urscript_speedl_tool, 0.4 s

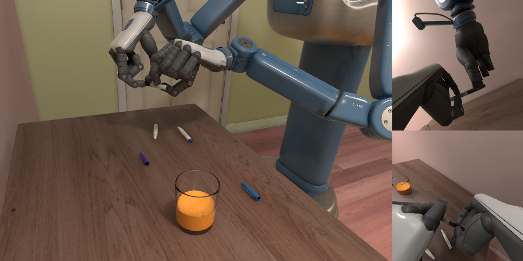R -124 245 755, 32 94 -10, -75 19 -63, 0, tips 23 54 153, 26 79 157, 9 64 89, -14 61 80, -31 59 72. L -86 231 702, -61 67 -42, 51 74 43, 0, tips 23 -53 154, 26 -78 158, 9 -64 89, -14 -61 80, -31 -59 72. Camera 394, 3 44 90, 100 -6 0

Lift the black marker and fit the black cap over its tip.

speedl(in_tool([-0.016, 0.002, -0.001, 0.00, 0.00, 0.00]), a=5) # right
rq_move(254) # right
set_thumb([0.000, 0.000, 0.000]) # right
set_index([0.000, 0.000, 0.000]) # right
set_middle([0.000, 0.000, 0.000]) # right
set_ring([0.000, 0.000, 0.000]) # right
set_little([0.000, 0.000, 0.000]) # right
speedl(in_tool([0.000, 0.000, 0.000, 0.00, 0.00, 0.00]), a=5) # left
rq_move(255) # left
set_thumb([0.000, 0.000, 0.000]) # left
set_index([0.000, 0.000, 0.000]) # left
set_middle([0.000, 0.000, 0.000]) # left
set_ring([0.000, 0.000, 0.000]) # left
set_little([0.000, 0.000, 0.000]) # left
